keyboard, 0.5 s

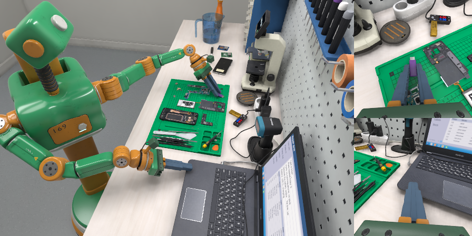R 18 722 490, 91 41 10, 11 0 -99, 0. L 163 736 899, 55 74 -39, -57 -1 -82, 16. Camera 1514, -2 70 71, 100 3 0

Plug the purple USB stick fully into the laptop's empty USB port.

R> a1 f6 w1 L> a1 r1 w1 x16
